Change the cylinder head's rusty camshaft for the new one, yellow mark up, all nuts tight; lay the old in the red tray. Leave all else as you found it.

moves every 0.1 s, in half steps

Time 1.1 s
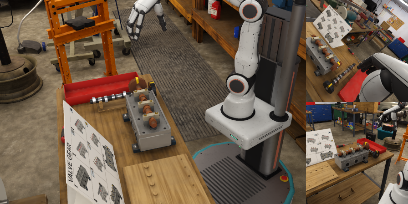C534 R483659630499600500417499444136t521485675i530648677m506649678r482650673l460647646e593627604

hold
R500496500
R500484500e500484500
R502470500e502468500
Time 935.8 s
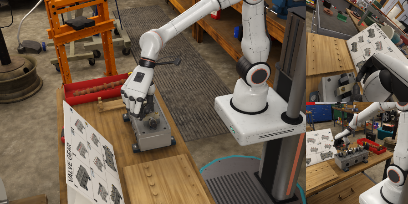C534 R476702526500600501450501413001t525550654i526583656m509562605r486557594l470555584e581598576

hold
hold
R500498502498502500500t499506500i500496500
R500498502498506500500
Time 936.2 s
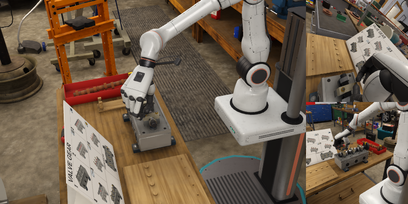C534 R476702526500600500449500414000t524552655i526582656m509562605r486557594l470555584e581598576

R502500502500512502500t500505500i500496500
R502498500500520502500t501499499i501495500
R502498500500532500500
R502498500500542500500i501495500
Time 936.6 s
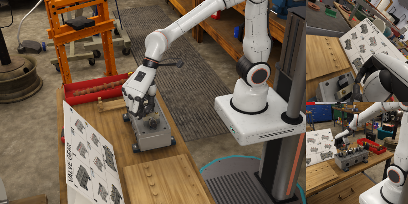C534 R476702526500600500433500425000t525552654i527578657m509562605r486557594l470555584e585597577

R502500500502544500500t500503499i500498499
R502500502502542500500t500505499i500497498m500500498r500500498l501501498
R502500502500538502500m500500497r500501497
R504498502500536502500t501505498i501496498m500500496r500500496l500501497
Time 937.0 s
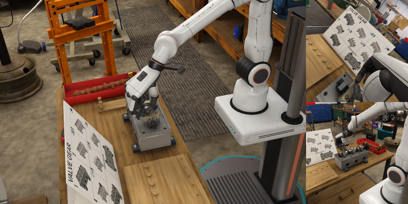C534 R476702527501600499414500450000t524553655i526578657m509562603r486558591l470556582e591597578

R502500502502534502500t501506498i501495497m500500496r500501496l500500497
R502500502502534502500i501494497m500500496l500500497
R502500500502534500500t502507497r500501497
R502500500502534500500i501493496m500500497l501501498
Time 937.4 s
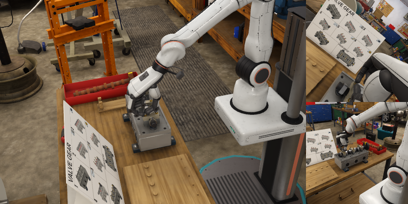C534 R477702527501600499403501474000t523553655i526578657m509562599r486558587l470556579e593597579

R502500500502538500500
R502500500502542500500t503509496i502491495r499501498
R502500500502544500500m500501498l500500499
R502500500502546502500
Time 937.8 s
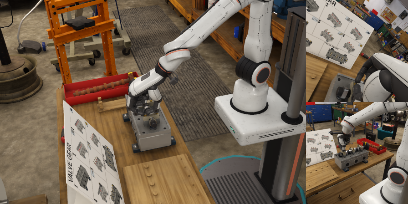C534 R477702527501600499400501506000t523553655i527578657m509562596r486559586l470557578e592597578

R502500498502550502500t504511495i502490495r500500498l500500499
R502500498502550500500
R502500498502548500500t504512494i501489494m500500498r500501498l501501498
R502500498502548500500
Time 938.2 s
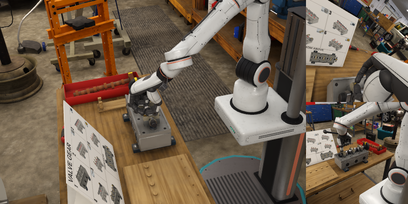C534 R477702527499600499409500542000t523553655i526577657m509563594r486559584l469558576e587597575

R502500498502548498500t504513493m500500498r500501498
R502500496502548498500i503488493m500500498l500500499
R502500496500550498500t505514493r500501498
R502502496500550498500
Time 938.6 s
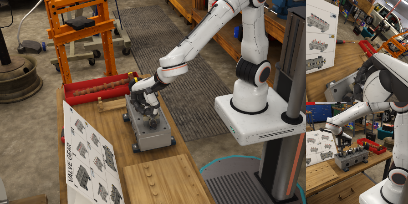C534 R478702527500600499431501572000t522553655i528578657m509563592r486560582l469558575e580598568

R500502496502538498500t505515492i501486492m500501499l500501499
R500502496502518498500
Rt506517491i502485491m500501498r499501498l501501499
hold
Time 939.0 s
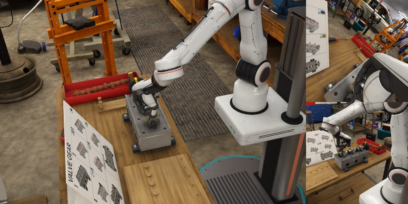C534 R478702527500600500441500581000t522553655i526578657m510564591r486561581l469559574e575600564

hold
R500500498t503509496i501492496l500500499
Rt499500500i499500500m500500501r500500501l500500501
R500498498t499499500i499501500l500500501
R500496498t500498500i499502500
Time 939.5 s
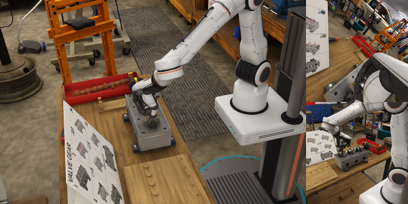C534 R478702527501600500441500581000t522553655i526579658m510564591r485561581l469559574e575600564

R500488500t500497500i500503500
R502476502500496500500t500496500i499503500
R504462510500484500500t501497500i500504500m500498504r500499502l501498503
R504458522500468500500t502499500i500503499m500499508l501498505
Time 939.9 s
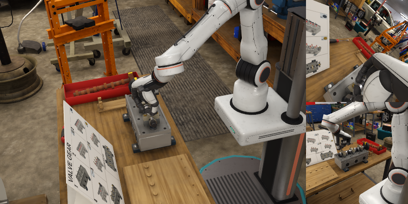C534 R478697527501600500436500577002t522549655i525582658m510564592r485561582l469559575e578599566

R506472534498446500500m500499505r501496506l500500504
R508490542498430500500m499500508r500499504l501498506
R510498544500426502500t501500500m499500503
R510498542498428502500m500500503r500500503l501498504
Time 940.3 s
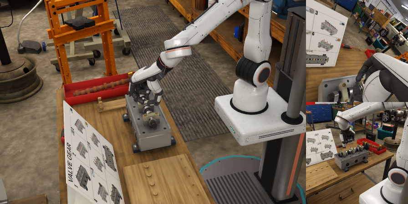C534 R479694535501600501408501539002t524549655i526584657m509562601r486558588l469556582e593597579

R508500538498436502500m500500503r500500503
R506500532498448502500m500499505l501500502
R504500526498456502500m500500503r500500503
R504498524498460502500m500500502r500500503
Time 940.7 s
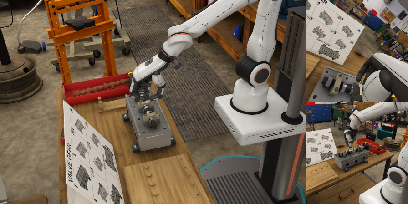C534 R480695541501600500400501497002t524549655i526584657m509562605r486558591l470556584e604598583

R504498524498464500500
R504500522498466500500r500499502
R502500520498468500500
R502500520500468500500
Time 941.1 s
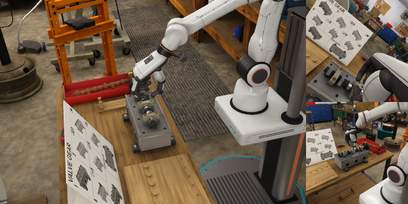C534 R481694546500600500405500470002t524549655i526584657m509562605r486557594l470556584e607598582

R502500520500466500500
R504504520498464500500
R504508520498464500500
R502520518500468500500
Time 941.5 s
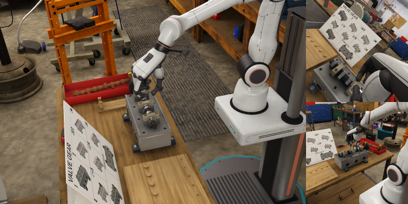C534 R482695549499600500414500449002t524549655i526584657m509562605r486557594l470556584e604597580

R502532512500478500500
R502532508498488498500
R502524504
R500514502500500500500
